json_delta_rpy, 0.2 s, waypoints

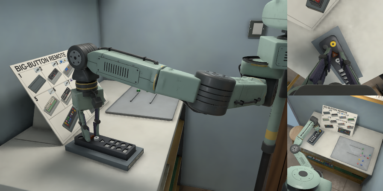R 757 254 59, -1 0 -100, -68 -73 0, 21. Camera 444 846 419, 22 -92 -34, -97 -23 0

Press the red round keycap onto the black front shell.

{"arm": {"position": {"x": -1.5, "y": -2.4, "z": 18.0}}}
